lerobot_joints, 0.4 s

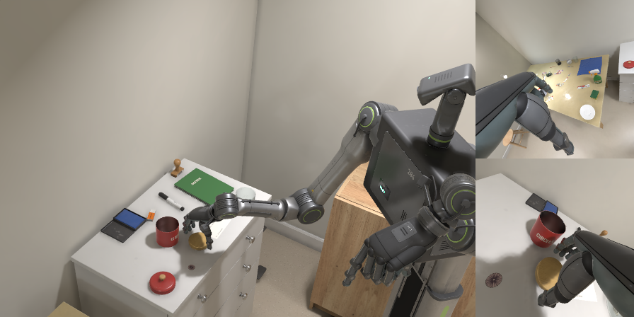R joints 20 7 90 -24 -91 57, 649 -358 40, -1 1 -100, 55 -84 -1, 99, tips 18 -3 148, 25 113 149, 5 114 149, -15 114 145, -33 115 127. L joints 23 135 124 119 -55 37, 442 407 653, 0 0 -100, -100 0 0, 83, tips 18 13 147, 18 -124 147, 7 -52 88, -12 -47 79, -25 -47 71. Torso joints 899. Camera 980 1056 1521, -25 -76 -60, -96 26 7
{"right_j1.pos": 20.3, "right_j2.pos": 6.8, "right_j3.pos": 90.4, "right_j4.pos": -24.1, "right_j5.pos": -91.1, "right_j6.pos": 57.2, "right_grip.pos": 87, "right_thumb_x.pos": 18.0, "right_thumb_y.pos": -3.3, "right_thumb_z.pos": 147.9, "right_index_x.pos": 24.9, "right_index_y.pos": 113.1, "right_index_z.pos": 149.5, "right_middle_x.pos": 4.8, "right_middle_y.pos": 114.3, "right_middle_z.pos": 149.1, "right_ring_x.pos": -14.8, "right_ring_y.pos": 114.5, "right_ring_z.pos": 144.7, "right_little_x.pos": -33.4, "right_little_y.pos": 114.7, "right_little_z.pos": 126.6, "left_j1.pos": 23.0, "left_j2.pos": 135.4, "left_j3.pos": 124.0, "left_j4.pos": 118.9, "left_j5.pos": -54.7, "left_j6.pos": 37.4, "left_grip.pos": 73, "left_thumb_x.pos": 18.0, "left_thumb_y.pos": 12.9, "left_thumb_z.pos": 146.9, "left_index_x.pos": 18.0, "left_index_y.pos": -123.8, "left_index_z.pos": 147.4, "left_middle_x.pos": 7.1, "left_middle_y.pos": -51.9, "left_middle_z.pos": 88.4, "left_ring_x.pos": -12.0, "left_ring_y.pos": -47.5, "left_ring_z.pos": 78.8, "left_little_x.pos": -25.4, "left_little_y.pos": -46.5, "left_little_z.pos": 71.3, "t1.pos": 899.1}

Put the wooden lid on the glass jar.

{"right_j1.pos": 19.7, "right_j2.pos": 6.3, "right_j3.pos": 88.3, "right_j4.pos": -24.7, "right_j5.pos": -88.5, "right_j6.pos": 58.3, "right_grip.pos": 79, "right_thumb_x.pos": 18.1, "right_thumb_y.pos": -0.5, "right_thumb_z.pos": 148.0, "right_index_x.pos": 24.9, "right_index_y.pos": 112.9, "right_index_z.pos": 148.6, "right_middle_x.pos": 4.8, "right_middle_y.pos": 111.8, "right_middle_z.pos": 149.1, "right_ring_x.pos": -14.8, "right_ring_y.pos": 110.4, "right_ring_z.pos": 144.7, "right_little_x.pos": -32.5, "right_little_y.pos": 112.2, "right_little_z.pos": 127.4, "left_j1.pos": 23.0, "left_j2.pos": 135.4, "left_j3.pos": 124.0, "left_j4.pos": 118.9, "left_j5.pos": -54.7, "left_j6.pos": 37.4, "left_grip.pos": 73, "left_thumb_x.pos": 17.9, "left_thumb_y.pos": 12.6, "left_thumb_z.pos": 147.0, "left_index_x.pos": 18.7, "left_index_y.pos": -124.1, "left_index_z.pos": 147.4, "left_middle_x.pos": 7.1, "left_middle_y.pos": -51.5, "left_middle_z.pos": 89.1, "left_ring_x.pos": -12.0, "left_ring_y.pos": -47.5, "left_ring_z.pos": 79.2, "left_little_x.pos": -25.0, "left_little_y.pos": -46.5, "left_little_z.pos": 71.4, "t1.pos": 899.1}
